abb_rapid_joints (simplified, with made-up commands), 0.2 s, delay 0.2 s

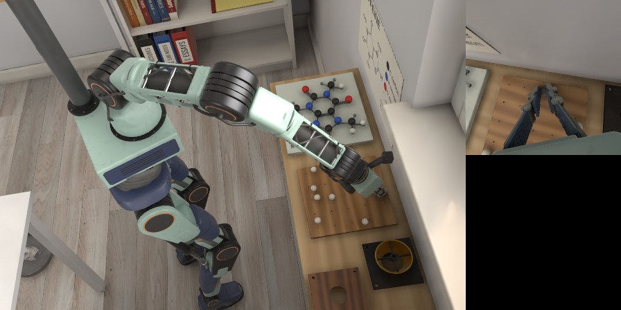R joints 62 65 22 90 16 12 -74, 520 -372 37, 45 3 -89, 6 -100 -1, 15. Torso joints 421. Base. Camera 30 -906 1260, 13 57 -81, 88 -44 -16
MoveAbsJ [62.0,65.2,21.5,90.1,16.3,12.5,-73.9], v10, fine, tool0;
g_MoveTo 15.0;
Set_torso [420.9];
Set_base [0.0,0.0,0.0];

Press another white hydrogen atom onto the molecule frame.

MoveAbsJ [59.5,59.1,21.3,95.0,17.5,12.2,-70.7], v200, fine, tool0;
g_MoveTo 0.0;
Set_base [-0.1,-0.1,0.0];
